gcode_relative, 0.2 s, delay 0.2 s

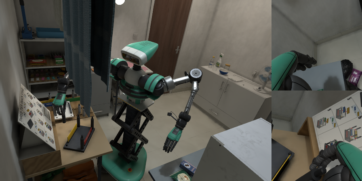R 562 -194 224, -6 4 -100, 82 58 -3, 17, tips 15 29 124, 24 61 126, 6 61 126, -10 43 56, -22 41 51. L 172 482 151, -5 0 -100, -100 -1 5, 96, tips 15 12 123, 21 -106 124, 4 -106 125, -13 -107 122, -28 -104 102. Base. Camera 1067 786 1014, -71 -52 -47, -64 76 13

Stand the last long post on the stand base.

T1 G91 G1 X18.8 Y39.1 Z-14.6 A0.3 B0.2 C0.0 S2.1
